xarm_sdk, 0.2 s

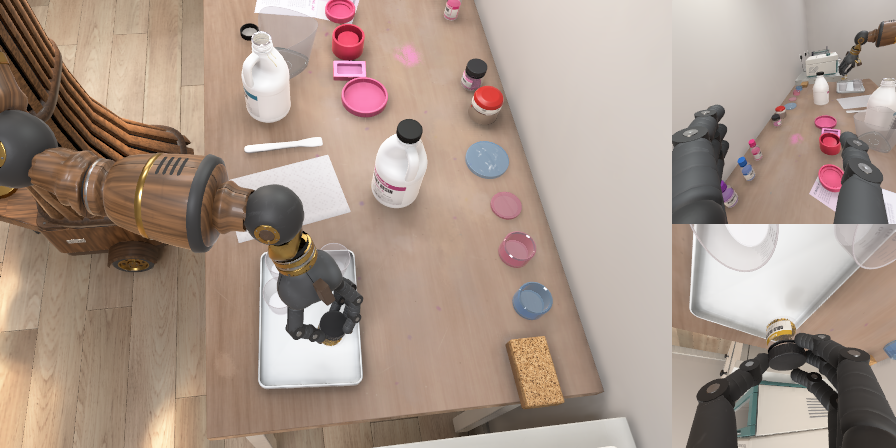R 548 -719 869, 30 -36 -88, 83 55 5, 36, tips 0 -24 144, 23 21 145, 0 30 147, -23 14 144. L 716 188 1020, 34 -93 -12, -92 -30 -27, 126, tips 0 76 145, 23 -74 147, 0 -74 147, -23 -74 147. Camera 496 -965 1677, 9 46 -89, 99 -12 4
right.set_servo_cartesian([548.0, -719.4, 868.7, 176.7, 27.8, 121.9])
right.set_gripper_position(245)
right.move_thumb(0.0, -24.1, 144.1)
right.move_index(23.0, 20.8, 145.5)
right.move_middle(0.0, 30.0, 147.1)
right.move_ring(-23.0, 13.9, 143.8)
left.set_servo_cartesian([715.7, 188.0, 1020.2, -114.4, -73.0, -136.8])
left.set_gripper_position(850)
left.move_thumb(0.0, 75.8, 144.9)
left.move_index(23.0, -74.1, 146.5)
left.move_middle(0.0, -74.1, 146.5)
left.move_ring(-23.0, -74.1, 146.5)

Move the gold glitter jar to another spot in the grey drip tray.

right.set_servo_cartesian([500.4, -734.6, 868.8, 176.6, 27.5, 113.3])
right.set_gripper_position(140)
right.move_thumb(0.0, -10.0, 139.1)
right.move_index(23.0, 14.0, 143.6)
right.move_middle(0.0, 9.2, 141.6)
right.move_ring(-23.0, 14.5, 143.9)
left.set_servo_cartesian([716.3, 190.9, 1019.6, -114.5, -73.0, -136.4])
